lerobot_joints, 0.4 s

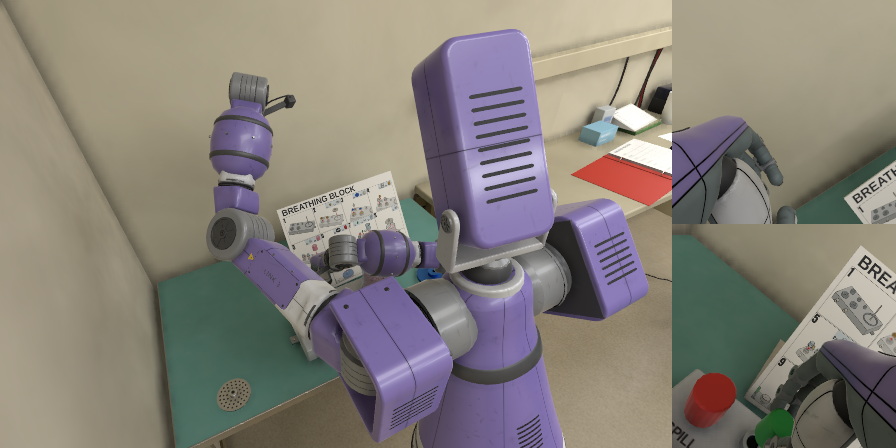R joints 60 4 -68 96 15 -94 65, 447 103 127, 0 -1 -100, 100 8 0, 20, tips 15 28 124, 24 64 125, 7 63 125, -10 43 56. L joints 105 24 -46 66 51 -101 26, 598 175 485, 0 0 -100, -100 1 0, 12, tips 17 -28 106, 17 -66 108, 6 -43 74, -10 -41 66. Torso joints 530. Base. Camera -256 347 910, 73 -31 -61, -43 -90 -7
{"right_j1.pos": 59.9, "right_j2.pos": 3.9, "right_j3.pos": -68.2, "right_j4.pos": 95.6, "right_j5.pos": 15.1, "right_j6.pos": -94.4, "right_j7.pos": 65.2, "right_grip.pos": 21, "right_thumb_x.pos": 15.3, "right_thumb_y.pos": 28.3, "right_thumb_z.pos": 124.0, "right_index_x.pos": 24.2, "right_index_y.pos": 63.7, "right_index_z.pos": 125.2, "right_middle_x.pos": 6.7, "right_middle_y.pos": 63.0, "right_middle_z.pos": 124.6, "right_ring_x.pos": -10.1, "right_ring_y.pos": 43.2, "right_ring_z.pos": 55.7, "left_j1.pos": 104.6, "left_j2.pos": 23.9, "left_j3.pos": -46.3, "left_j4.pos": 66.0, "left_j5.pos": 51.2, "left_j6.pos": -100.9, "left_j7.pos": 26.5, "left_grip.pos": 13, "left_thumb_x.pos": 17.4, "left_thumb_y.pos": -27.5, "left_thumb_z.pos": 106.1, "left_index_x.pos": 17.2, "left_index_y.pos": -66.5, "left_index_z.pos": 108.2, "left_middle_x.pos": 6.4, "left_middle_y.pos": -43.2, "left_middle_z.pos": 74.1, "left_ring_x.pos": -10.0, "left_ring_y.pos": -40.5, "left_ring_z.pos": 65.6, "t1.pos": 530.1, "forward.pos": 0.0, "left.pos": 0.0, "turn_left.pos": 0.0}

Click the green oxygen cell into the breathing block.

{"right_j1.pos": 59.1, "right_j2.pos": 4.2, "right_j3.pos": -68.5, "right_j4.pos": 95.0, "right_j5.pos": 14.3, "right_j6.pos": -93.1, "right_j7.pos": 65.3, "right_grip.pos": 6, "right_thumb_x.pos": 19.1, "right_thumb_y.pos": 62.8, "right_thumb_z.pos": 109.1, "right_index_x.pos": 21.3, "right_index_y.pos": 45.7, "right_index_z.pos": 118.2, "right_middle_x.pos": 5.6, "right_middle_y.pos": 47.0, "right_middle_z.pos": 116.7, "right_ring_x.pos": -10.1, "right_ring_y.pos": 43.3, "right_ring_z.pos": 55.7, "left_j1.pos": 104.5, "left_j2.pos": 23.9, "left_j3.pos": -46.3, "left_j4.pos": 66.0, "left_j5.pos": 51.2, "left_j6.pos": -100.9, "left_j7.pos": 26.5, "left_grip.pos": 13, "left_thumb_x.pos": 17.1, "left_thumb_y.pos": -27.0, "left_thumb_z.pos": 106.5, "left_index_x.pos": 17.7, "left_index_y.pos": -65.8, "left_index_z.pos": 108.1, "left_middle_x.pos": 6.4, "left_middle_y.pos": -43.3, "left_middle_z.pos": 74.3, "left_ring_x.pos": -10.0, "left_ring_y.pos": -40.4, "left_ring_z.pos": 65.1, "t1.pos": 530.2, "forward.pos": 0.0, "left.pos": 0.0, "turn_left.pos": 0.0}
